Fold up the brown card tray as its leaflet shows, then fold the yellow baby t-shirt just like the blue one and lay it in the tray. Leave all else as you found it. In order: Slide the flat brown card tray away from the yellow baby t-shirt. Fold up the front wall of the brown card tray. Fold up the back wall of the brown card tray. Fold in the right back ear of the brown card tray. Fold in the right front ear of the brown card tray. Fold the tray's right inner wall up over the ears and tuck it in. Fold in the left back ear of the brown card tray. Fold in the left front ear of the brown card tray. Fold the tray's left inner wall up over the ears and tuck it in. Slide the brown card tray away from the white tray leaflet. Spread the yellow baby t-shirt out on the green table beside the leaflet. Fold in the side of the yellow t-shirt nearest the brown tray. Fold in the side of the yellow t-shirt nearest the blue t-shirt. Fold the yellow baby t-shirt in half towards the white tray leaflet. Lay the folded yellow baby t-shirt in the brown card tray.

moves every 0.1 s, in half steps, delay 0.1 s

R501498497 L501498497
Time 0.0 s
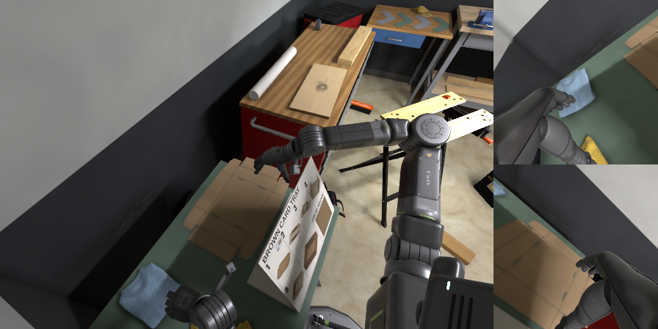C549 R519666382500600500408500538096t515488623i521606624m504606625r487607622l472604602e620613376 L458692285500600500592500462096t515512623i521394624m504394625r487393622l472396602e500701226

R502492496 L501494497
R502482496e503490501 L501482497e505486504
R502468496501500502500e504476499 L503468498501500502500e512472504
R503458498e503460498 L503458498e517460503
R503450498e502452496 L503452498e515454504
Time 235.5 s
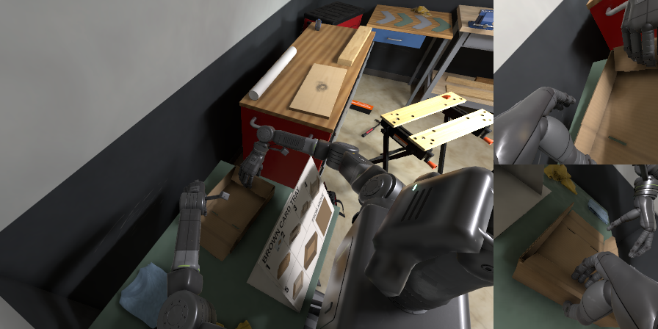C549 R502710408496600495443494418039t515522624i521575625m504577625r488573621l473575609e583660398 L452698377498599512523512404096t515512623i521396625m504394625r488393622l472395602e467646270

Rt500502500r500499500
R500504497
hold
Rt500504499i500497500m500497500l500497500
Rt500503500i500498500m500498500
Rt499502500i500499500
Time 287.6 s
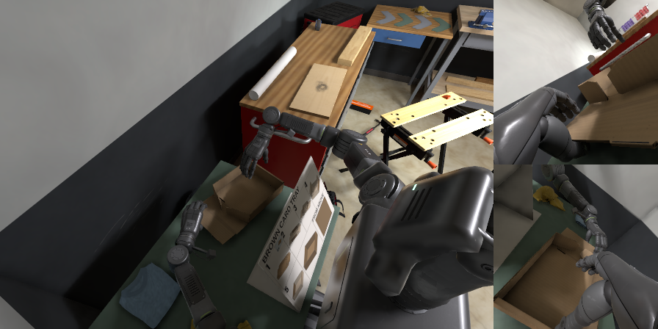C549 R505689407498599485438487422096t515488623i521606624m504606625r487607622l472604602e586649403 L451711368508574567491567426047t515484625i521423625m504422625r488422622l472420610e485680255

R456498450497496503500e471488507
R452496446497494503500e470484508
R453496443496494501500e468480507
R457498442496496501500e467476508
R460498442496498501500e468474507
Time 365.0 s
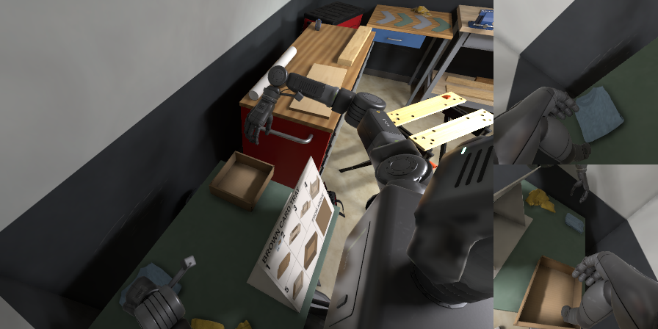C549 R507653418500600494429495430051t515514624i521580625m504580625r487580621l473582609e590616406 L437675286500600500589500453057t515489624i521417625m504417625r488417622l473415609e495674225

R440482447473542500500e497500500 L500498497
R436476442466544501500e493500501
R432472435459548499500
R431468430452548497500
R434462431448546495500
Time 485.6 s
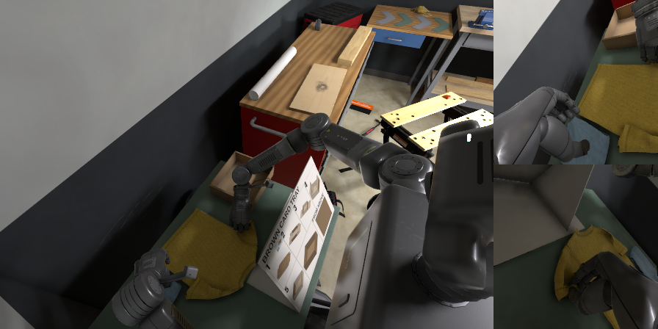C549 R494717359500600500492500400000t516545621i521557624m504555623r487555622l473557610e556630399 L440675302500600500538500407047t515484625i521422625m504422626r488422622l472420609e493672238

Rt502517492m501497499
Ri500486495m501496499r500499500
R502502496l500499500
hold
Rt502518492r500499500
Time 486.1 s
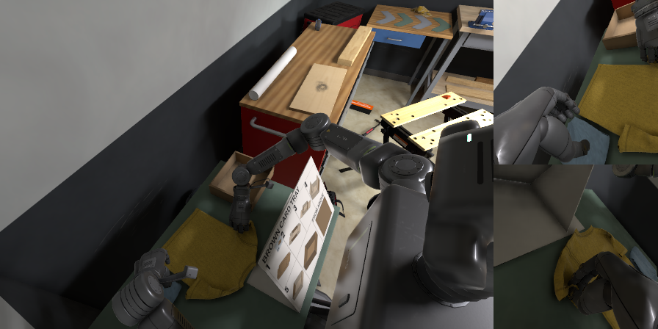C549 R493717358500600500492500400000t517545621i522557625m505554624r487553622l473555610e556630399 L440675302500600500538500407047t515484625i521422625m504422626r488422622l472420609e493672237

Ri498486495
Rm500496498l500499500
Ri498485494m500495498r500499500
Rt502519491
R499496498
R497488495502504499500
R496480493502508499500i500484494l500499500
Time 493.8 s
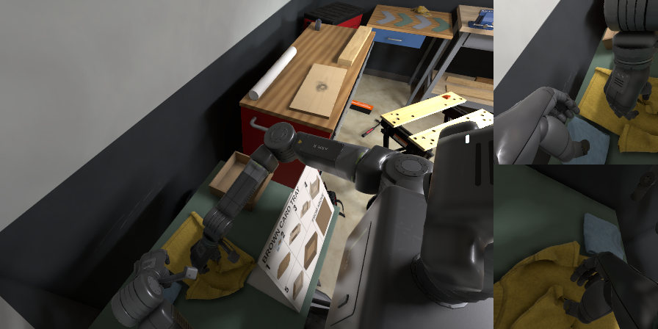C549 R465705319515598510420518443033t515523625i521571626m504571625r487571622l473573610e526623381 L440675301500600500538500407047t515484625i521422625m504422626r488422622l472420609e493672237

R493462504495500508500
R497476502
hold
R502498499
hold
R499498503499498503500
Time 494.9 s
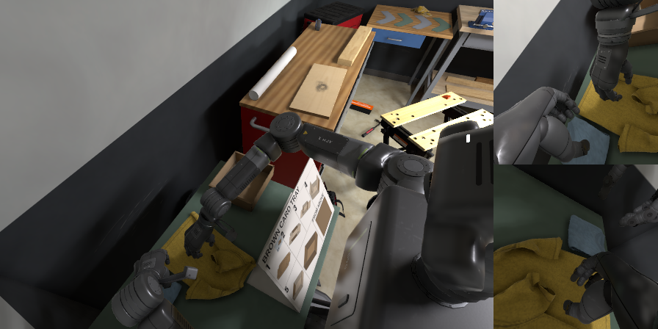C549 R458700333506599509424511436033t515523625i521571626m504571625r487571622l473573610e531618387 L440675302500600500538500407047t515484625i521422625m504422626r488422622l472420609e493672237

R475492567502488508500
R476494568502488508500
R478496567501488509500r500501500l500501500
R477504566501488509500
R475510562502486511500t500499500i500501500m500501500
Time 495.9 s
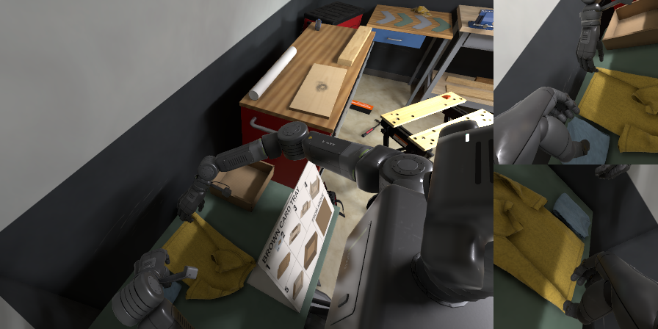C549 R444704367487599510439500421035t515522625i521572626m504572625r487573622l473574610e535630386 L440675302500600500538500407047t515484625i521422625m504422626r488422622l472420609e493672237

R497526511
R502528499501498502500
R502528496
R502528499
R500526500
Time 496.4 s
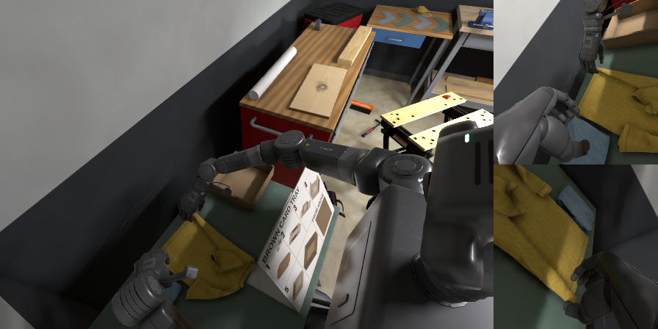C549 R443712368486598510440499420035t515522625i521572626m504572625r487573622l473574610e533635382 L440675302500600500538500407047t515484625i521422625m504422626r488422622l472420609e493672237

R501514497
hold
R502498499
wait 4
R502500499t500501500i500499500m500499500r500499500l500499500
R502502499t500503500i500497500m500497500r500497500
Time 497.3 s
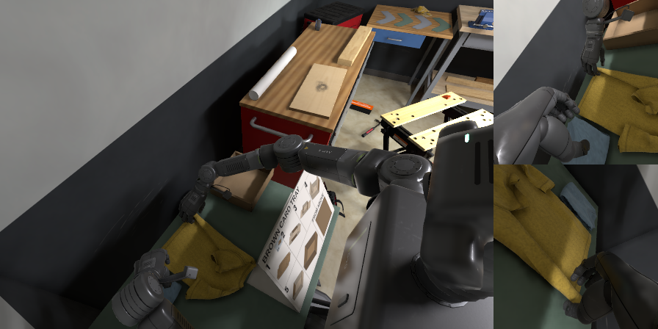C549 R443715368486598510440500420035t515522625i521572626m504572625r487573622l473574610e533636381 L440675302500600500538500407047t515484625i521422625m504422626r488422622l472420609e493672237

R501502497t501506499i500497499m500498499l500497500
Rt500502500i500498500m500498500l500500499
Rl500498500
Rt500501500i500499500m500498500r500497500
Rt500504500m500499500l500497500
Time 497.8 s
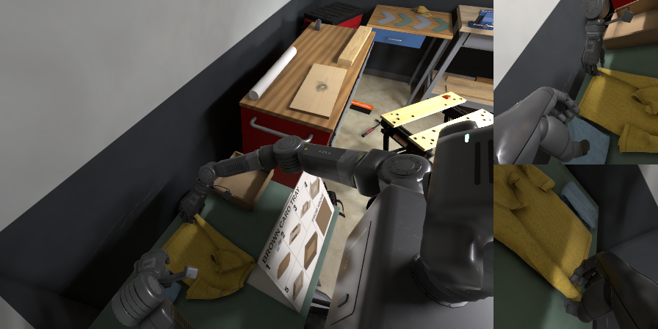C549 R443715368486598510440500420029t515525624i521569625m504569625r487570622l473572609e532637380 L440675302500600500538500407047t515484625i521422625m504422626r488422622l472420609e493672237

R501498497t501511498i500495499m500498499r500496500l500495500
Rt500501500i500499500m500499500
Rt501508498i500495499m500497499r500495500l500495500
R501496497t499497501i500500501m500499501r500499500l500499500
Rt500502500i500499500m499500500r500497500l500498500
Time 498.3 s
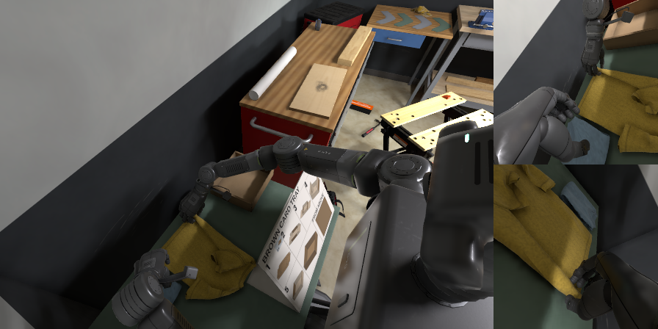C549 R443715368486598510440500420018t516533623i521564625m504566625r487564622l473566609e532637380 L440675302500600500538500407047t515484625i521422625m504422626r488422622l472420609e493672237

Rt501510497i500495499m500498499l500498500
Rt502520493i499489497m500494498r500497500l500497500
Rt502522491i499488496m501493498
Ri499491497m500494499r500498500l500498500
R501498497t502514494i500491497m500496499r500498500l500498500
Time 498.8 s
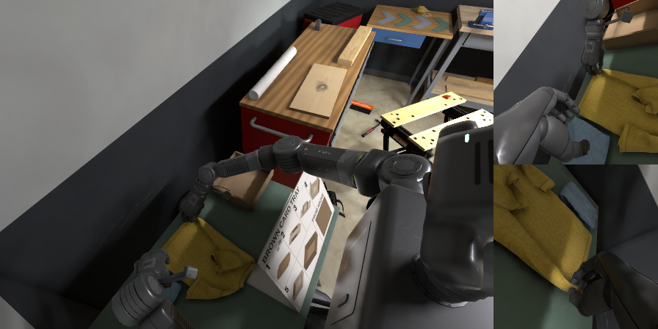C549 R443715368486598510440500420000t516545620i520559624m504561623r487561622l473563609e532637380 L440675302500600500538500407047t515484625i521422625m504422626r488422622l472420609e493672237

Ri500490497l500498500
R501498497t502514494m500496499r500498500l500498500
R501498497t501515493i500488496r500498500l500498500
Rm500495499r500498500l500498500
R501498497i499487496r500498500l500498500
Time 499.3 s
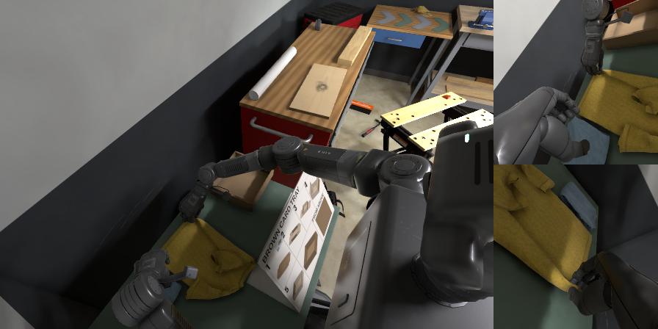C549 R442715367486598510440499420000t517545620i521560624m504559624r487558622l473560609e532637380 L440675302500600500538500407047t515484625i521422625m504422626r488422622l472420609e493672237

Rt501515493
Rt501516493m501496499r500498500l500498500
Ri499486495
R501496497t502517492m501495498
Rt502517492r500499500l500499500
Ri500485495
hold
Rr500499500l500499500
Rt502518491m500494498
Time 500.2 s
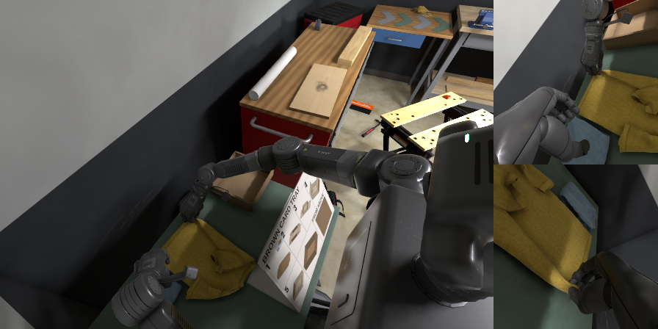C549 R442715367486598510440500420000t517545621i522559625m505558624r487554622l473556609e532637379 L440675302500600500538500407047t515484625i521422625m504422626r488422622l472420609e493672237

Ri498485494
R501490495
R498480489500502500500r500499500
R494476487i500484494l500499500
R493478485i500484494
R492482484
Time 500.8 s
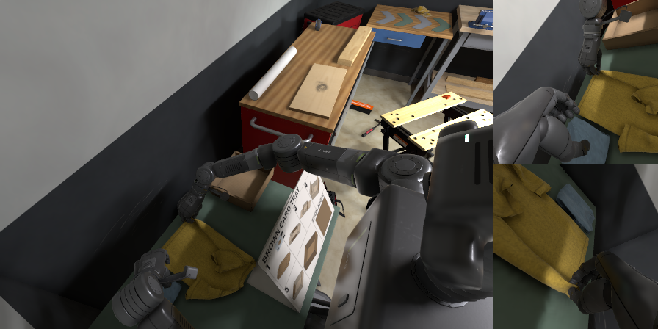C549 R441711365486598510440500420000t517545621i522559625m504557624r487553622l473556609e531635381 L440675302500600500538500407047t515484625i521422625m504422626r488422622l472420609e493672237

R491490482t501519491
R490494480
R490496480502500499500m500495498
R491502482505498497500
R491506482510494494500
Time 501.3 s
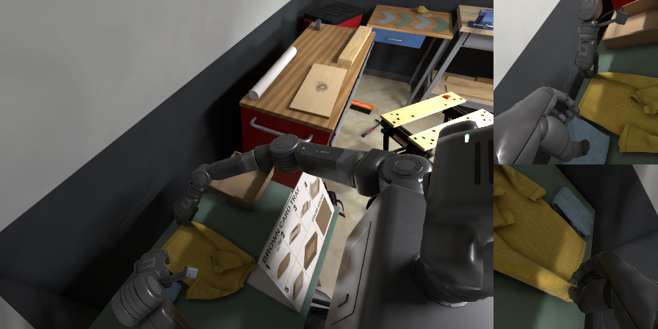C549 R438711360487598512440501420000t517546621i522560625m504557624r487553622l473555609e528634378 L440675302500600500538500407047t515484625i521422625m504422626r488422622l472420609e493672237

R492508484512492493500
R492506484512494493500
R497504490507496496500
hold
R503498501500500500500
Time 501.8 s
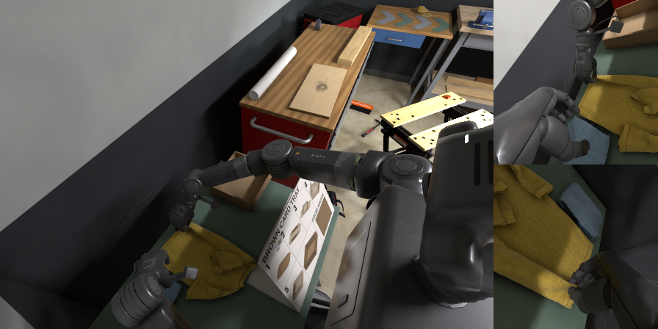C549 R436713357491598518444510418000t517546621i522560625m504556624r487553622l473555609e523633372 L440675301500600500538500407047t515484625i521422625m504422626r488422622l472420609e493672237

hold
hold
R503500501505498497500e490490492
R505502504510498494500
R506502506512498493500
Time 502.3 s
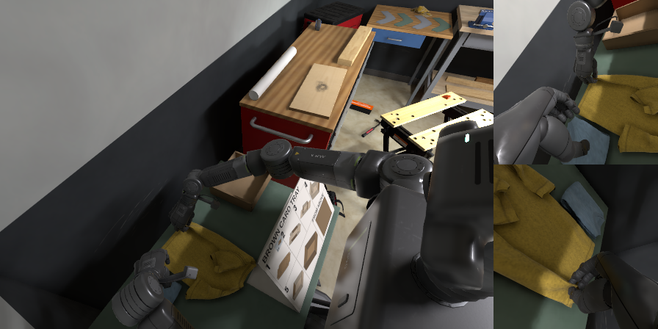C549 R437713358493597522445515418000t517546621i522560625m504556624r487553622l473555609e522632371 L440675302500600500538500407047t515484625i521422625m504422626r488422622l472420609e493672237

R506504506511498491500
Rt500512495i499487496m500496499r500501500l500501500
R502496499t499499500i499494498m500501500r500504500l499504500
R501494497t498490503i499499500m500503501r500506500l500506500
R501494497t498488503i499500500r500506500l500506500
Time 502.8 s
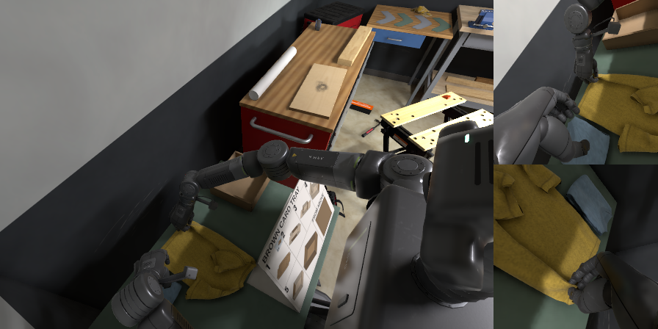C549 R437714359497596526447521418000t516543622i521559625m504558625r487557622l472559609e520631369 L440675301500600500538500407047t515484625i521422625m504422626r488422622l472420609e493672237

R500494496t498485503i499504500m500506501r500506500l500506500
Rt499493501i500502500m500503500r500502500l500502500
R501496497t500494500i500505500m500505500r500505500l500505500
R501494497t501500500i500501500m500501500r500502500l500502500
R500490496t501497500i500505500m500504500r500505500l500505500
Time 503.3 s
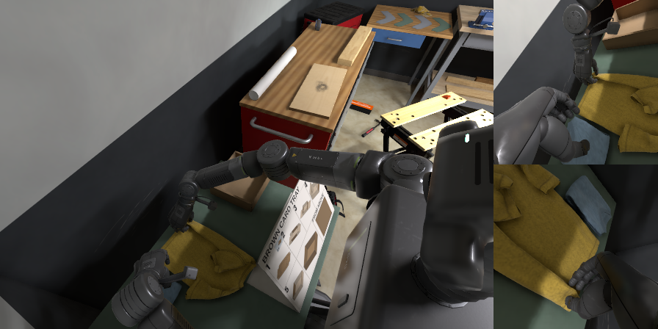C549 R437713358497596526447521418019t515530625i521563625m504564625r487564622l473566609e519631369 L440675301500600500538500407047t515484625i521422625m504422626r488422622l472420609e493672237

R499488494t500499500i500502500m500501500r500502500l500502500
R499488494t500496500i500505500m500505500r500505500l500505500
R500486493t500499500i500501500m500501500r500501500l500501500
R500486493t500496500i500504500m500505500r500504500l500504500
R500484496i500503500m500503500
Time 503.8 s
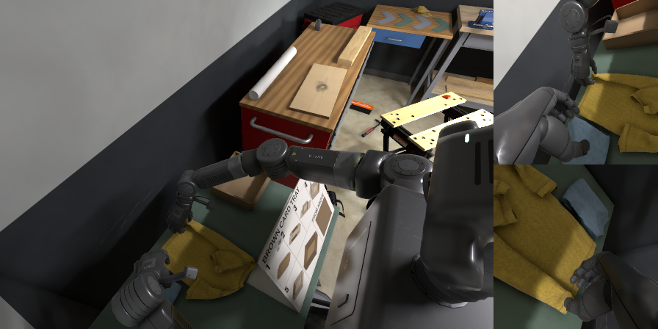C549 R436710357497596526447521418025t515527625i521567625m504567625r487568622l473570609e519629369 L440675301500600500538500407047t515484625i521422625m504422626r488422622l472420609e493672237

R504474495497504502500
R510460497493508507500
R515454498489510509500
R515456498488508507500
R510472497491504505500
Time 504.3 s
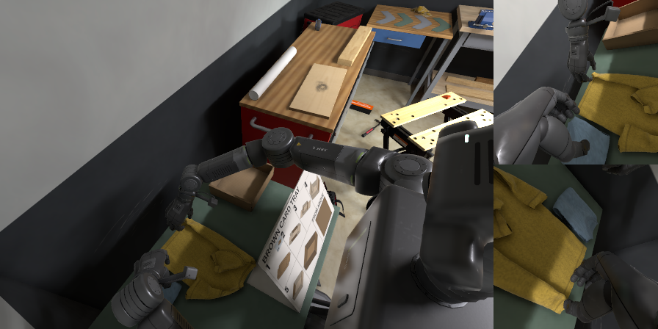C549 R438701356493598520441512420030t515524625i521570625m504570625r487570622l473572609e525625379 L440675302500600500538500407047t515484625i521422625m504422626r488422622l472420609e493672237

R505488497497502502500
hold
hold
Re493492497
R502498499e492480498
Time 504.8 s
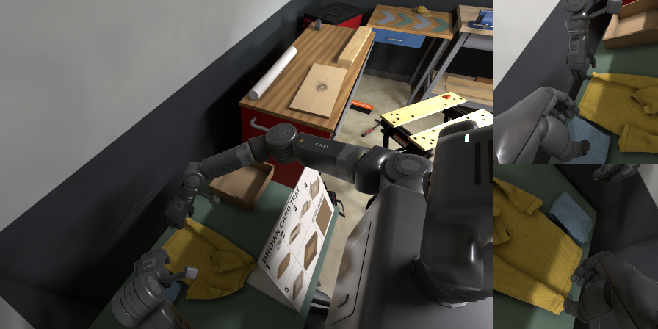C549 R438700356493598519440511421031t515524625i521570625m504570625r487570622l473572609e526624380 L440675302500600500538500407047t515484625i521422625m504422626r488422622l472420609e493672237

Re489476497
Re488476496
Re488474496
hold
R502498499
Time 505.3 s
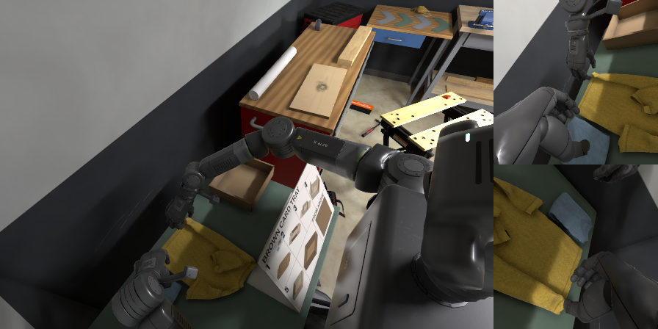C549 R438700356493598519440511421031t515524625i521570625m504570625r487570622l473572609e523618380 L440675301500600500538500407047t515484625i521422625m504422626r488422622l472420609e493672237

hold
hold
hold
R517504473496492498500 L481488514500504500500t500496500i500501500m500501500r500501500l500502500e467478496
R532510448490484495500 L457478529500506500500t501491499i500504500m500502500r500503500l500504500e436458492
R537512438489482493500 L444474534500508500500t500498500i500501500m500501500e425446492
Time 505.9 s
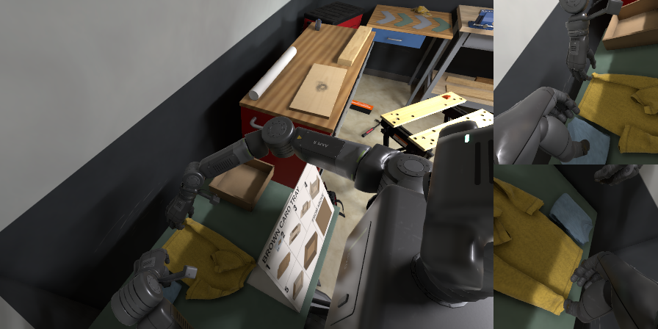C549 R440701352493598516443510418031t515524625i521570625m504570625r487570622l473572609e524619380 L437673304500600499536500407045t515482625i521423625m504422626r488423622l472421609e486667237

R537512438489482493500 L445476536500508500500t501491498i500505499m500503499r500504500l500504500e436446502
R536510436487482494500 L448472534503508501500t500501500i500502500m500503500l500501500e442444509
R537512438487482494500 L453474534503506501500t500497500i500502500m500502500l500502500e453448515
R537512438489482493500 L470482520501504502500t500489498i500507499m500504499l500501500
R536512436489482493500e493516485 Lt500501500i500501500m500501500
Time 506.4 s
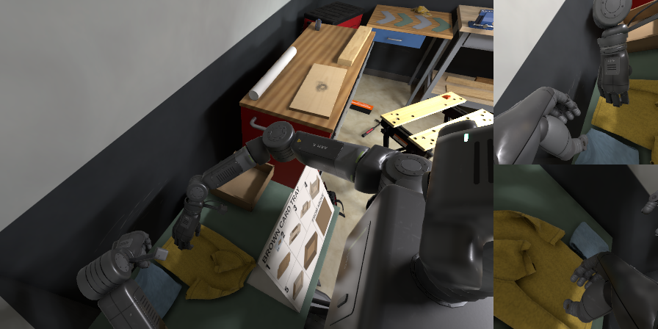C549 R449705335498600504458503409031t515524625i521570625m504570625r487570622l473572609e524624379 L422668313500600500530500405035t515476624i521427625m504426625r488427622l472425609e472654239

R526508435492484495500 Lt500504500m500502500
R516508434497486499500 Lt499508502
R512508434500488500500
R512508434500488500500
R512508434500488500500
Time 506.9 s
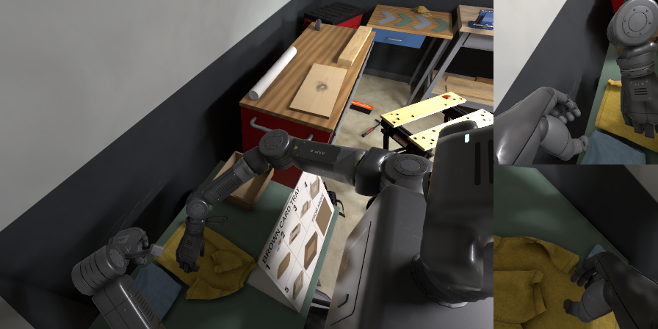C549 R454708318500600500471500404031t515524625i521570625m504570625r487570622l473572609e520626372 L422667313500600500529500404035t515478625i521428625m504428625r488427622l472425609e472655239

R509508438500488500500e478506464
R505512462
R502514485
R503518498
R502516499
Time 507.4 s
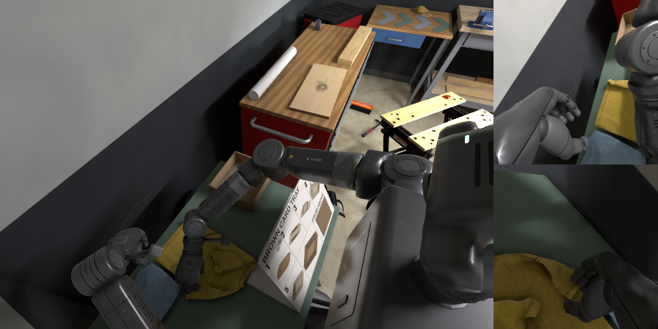C549 R456711307500600500477500403031t515524625i521570625m504570625r487570622l473572609e517629367 L422667313500600500529500404035t515478625i521428625m504428625r488427622l472425609e472655239

R501516497
R501514497
R502508499
hold
hold
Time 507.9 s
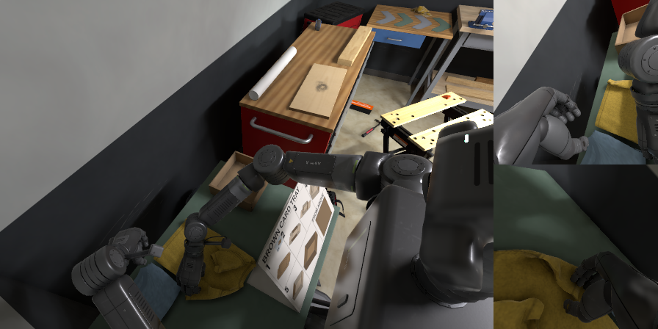C549 R455715307500600500477500403031t515524625i521570625m504570625r487570622l473572609e517631365 L422667313500600500529500404035t515478625i521428625m504428625r488427622l472425609e472655239

R503498501
Ri500499500m500499500r500499500l500499500
R502500499
Rt500502500i500498500m500497500r500498500l500498500
Rt500507499i500498500m500499500r500494500l500494500
Rt500503500i500497500m500497500r500497500l500498500
R502498499t500504499m500499500r500494500l500494500
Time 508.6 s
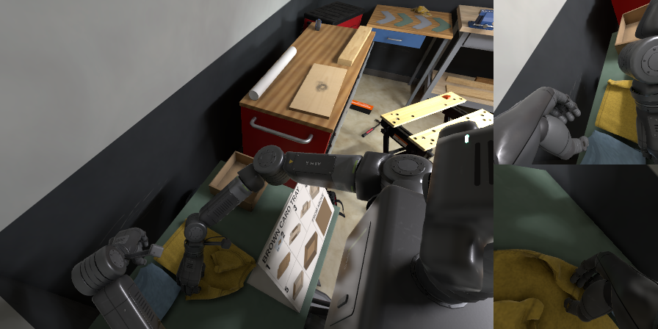C549 R455716306500600500477500403024t515529624i521567626m504568625r487565622l473568609e517632365 L422667313500600500529500404035t515478625i521428625m504428625r488427622l472425609e472655239

Rt501508498i500495499m500497499
R502498499t500501500i500499500m500499500r500498500l500498500
R502498499t501506498i500496499m500498499r500498500l500498500
Rt501514496i500492498m500495499r500498500l500498500
R502498499t503525490i500486495m500492497
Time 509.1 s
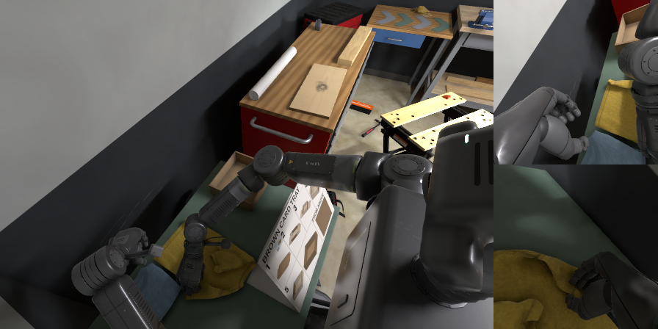C549 R455716306500600500477500403012t516536622i521562624m504564624r487561622l473564609e517632364 L422667313500600500529500404035t515478625i521428625m504428625r488427622l472425609e472655239

Rr500498500l500498500
Rt501512495i500492498m500496499r500497500l500497500
Rt501509496i499492498
R503498498t501510496i499491497m501498500
Rt501511496i499490497m501497500r500498500l500498500
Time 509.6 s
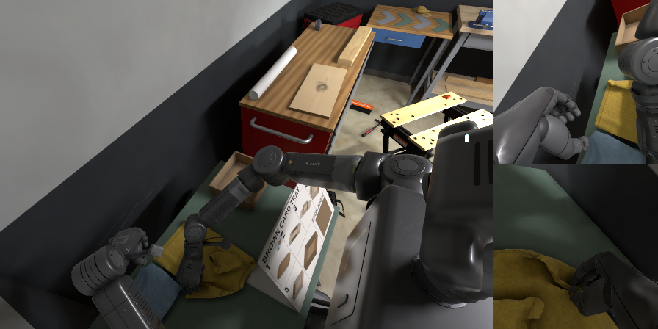C549 R455716306500600500477500403000t516545620i521559624m504558623r487558622l473560609e517632364 L422667313500600500529500404035t515478625i521428625m504428625r488427622l472425609e472655239

R502498499
R502498499t502513494i499488496m500496499r500498500l500498500
R501498497t502515493i499487495m500495498r500498500l500498500
Ri499486495l500498500
Rt502516493
R503498498r500499500
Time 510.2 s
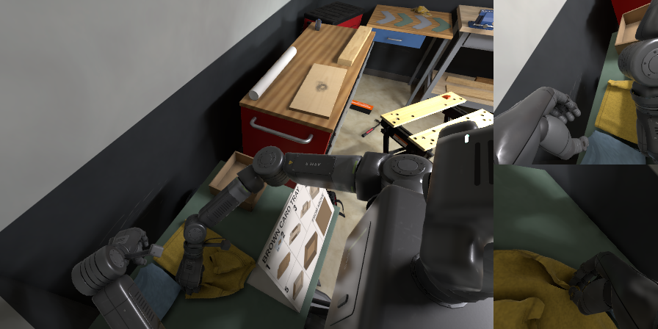C549 R455716305500600500477500403000t516545621i521559625m504557624r487555622l473557609e517632364 L422667313500600500529500404035t515478625i521428625m504428625r488427622l472425609e472655239

Rl500499500
R502498499t502517492i500485494m500495498r500498500
hold
Rl500499500
Rm500495498
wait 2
R504490502i498484494
R508484505
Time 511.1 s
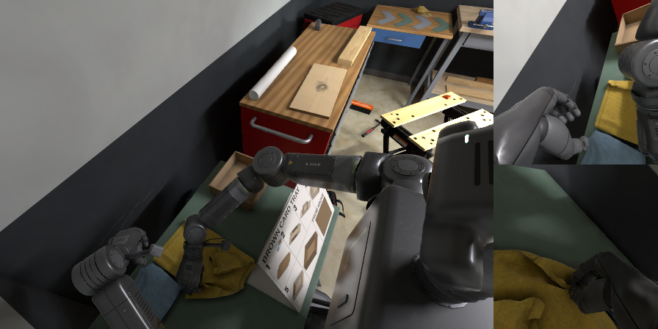C549 R455715305500600500477500403000t516546621i522559625m504556624r487553622l473555609e517632364 L422667313500600500529500404035t515478625i521428625m504428625r488427622l472425609e472655239

R507480507t502517492
R509480506m501495498l500499500
R508480505
R508482505r500499500
R505488504m500494498
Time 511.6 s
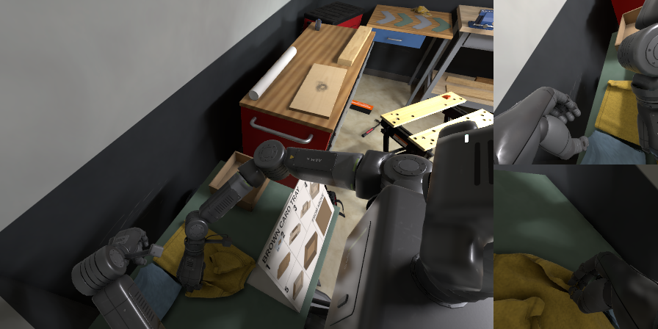C549 R457711307500600500477500403000t516546621i522559625m505556624r487553622l473554609e518628368 L422667313500600500529500404035t515478625i521428625m504428625r488427622l472425609e472655239

R504494502
R503498501500498500500
Rt502518491
hold
hold
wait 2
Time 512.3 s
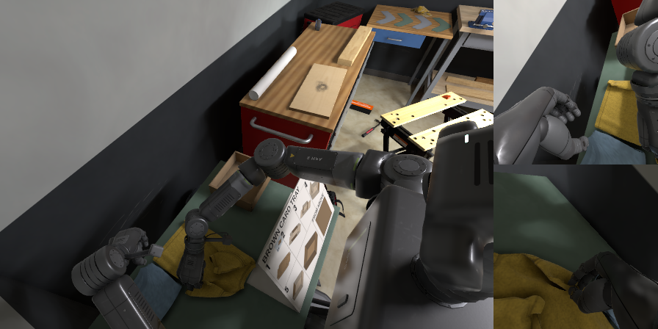C549 R457710307500600500478500402000t516546621i522559625m504555624r487552622l473554609e518628368 L422667313500600500529500404035t515478625i521428625m504428625r488427622l472425609e472655239

R505492504500504500500e500486507
R510486508500508500500i498483494
R513482513500510500500
R514482512500510500500
R513482511500510500500t502519491m500494498r500499500l500499500
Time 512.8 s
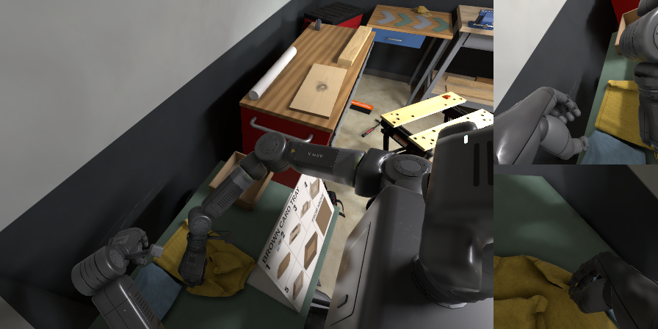C549 R459707309500600500472500404000t516546621i521558626m504555624r487552622l473554609e519624372 L422667313500600500529500404035t515478625i521428625m504428625r488427622l472425609e472655239

R511484510500510500500
R508490505
Rt502520490i498483493m501494497l500499500
Rr500499500
Ri499482493
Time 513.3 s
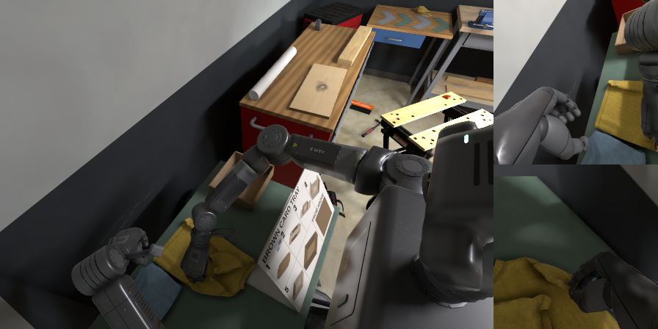C549 R460705310500600500467500405000t515546622i520558626m504555624r487551622l473553609e520621375 L422667313500600500529500404035t515478625i521428625m504428625r488427622l472425609e472655239

hold
R503498501
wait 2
R509496506501506502500
R520494518503516501500
R530492526504524500500
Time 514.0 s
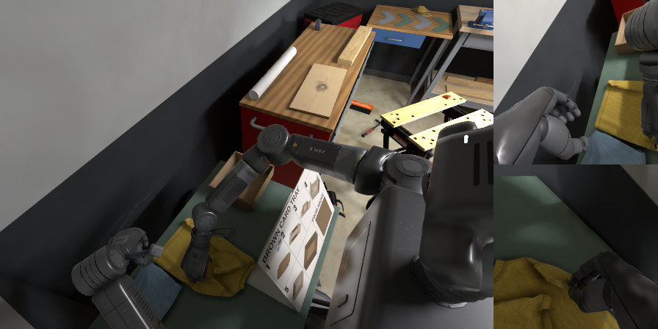C549 R461705311500600501464500407000t516546622i522558626m504555625r487550622l473553609e521619377 L422667313500600500529500404035t515478625i521428625m504428625r488427622l472425609e472655239

R533492527503526498500
R533492527503526498500
R531492528505524497500e501446509
R530498526503524498500e502456508
R529508524503524498500e510478513
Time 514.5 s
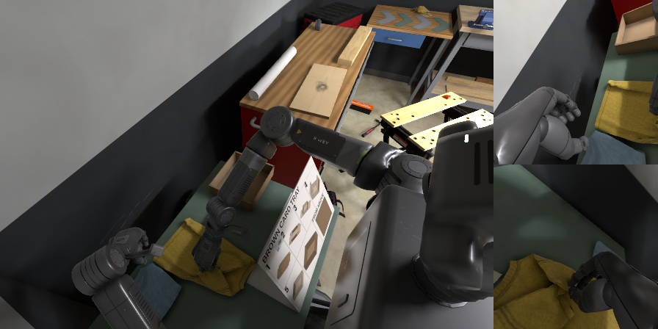C549 R469704319502600504444505417000t516546622i522558626m504555625r487550622l473553609e523605381 L422667313500600500529500404035t515478625i521428625m504428625r488427622l472425609e472655239

R529514524501524497500e525512525
R527514526501524497500e542538538
R530518526502524499500e551550542
R528516527502524499500e550548535
R520510521500518500500e535530523
